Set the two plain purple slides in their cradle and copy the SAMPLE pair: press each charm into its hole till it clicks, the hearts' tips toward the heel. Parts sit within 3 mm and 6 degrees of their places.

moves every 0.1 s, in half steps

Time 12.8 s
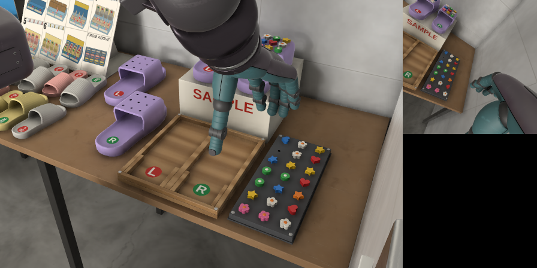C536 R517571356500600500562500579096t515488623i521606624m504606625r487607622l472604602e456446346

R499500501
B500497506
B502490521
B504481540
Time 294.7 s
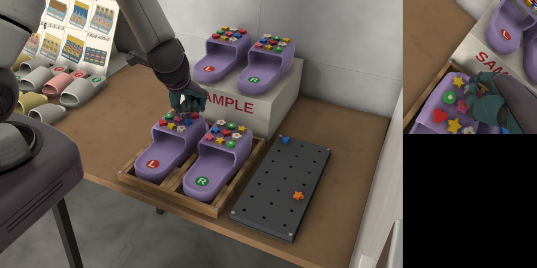C536 R492640459493599488547514587000t532578594i529610621m506540564r490538558l478538554e455504424

hold
hold
hold
R501482499
R503462494e498472463
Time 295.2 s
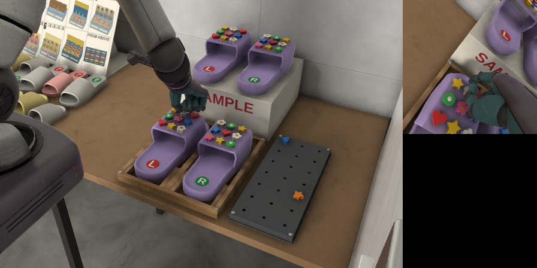C536 R492640460493599487547514587000t533578594i529610621m506540564r490538558l478538554e455504424

R509438478501504499500e494454440
R516426455506510497500e487446425
R526418429507516496500e480440412
R533416409509520495500
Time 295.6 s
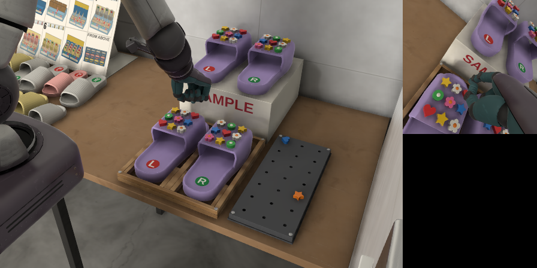C536 R495629454494599490551511585000t533578594i529610621m506540564r490538558l478538554e453496412

R537414397509522495500
R539414392510522493500
R538418394510522493500
R534424402509520495500
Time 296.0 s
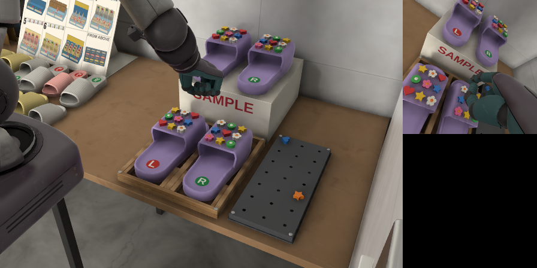C536 R501616440497600496560505580000t533578594i529610622m506540564r490538558l478538554e447487396

R528438419506518495500
R522452436504514496500
R514472459
hold
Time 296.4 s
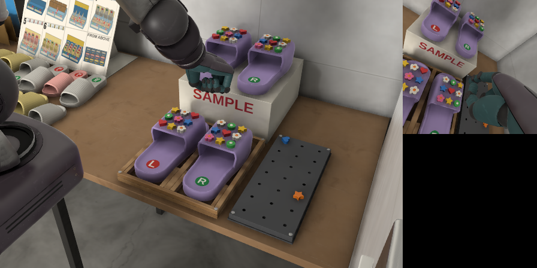C536 R505606427500600500568500574000t532578594i529610622m506540564r490538558l478538554e440483387

hold
hold
hold
hold
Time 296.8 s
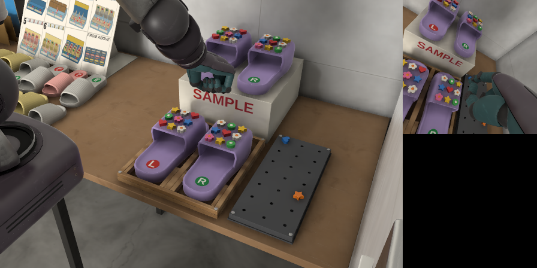C536 R506605425500600500568500573000t533578594i529610622m506540564r490538558l478538554e440483387

hold
hold
hold
hold
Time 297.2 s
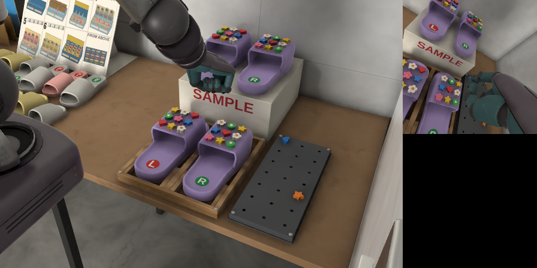C536 R506605426500600500568500573000t533578594i529610622m506540564r490538558l478538554e440483387

hold
hold
hold
hold
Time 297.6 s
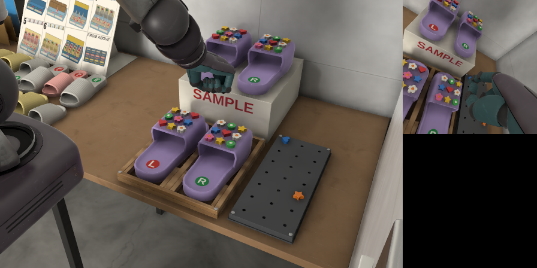C536 R506605426500600500568500573000t533578594i529610622m506540564r490538558l478538554e440483387

done
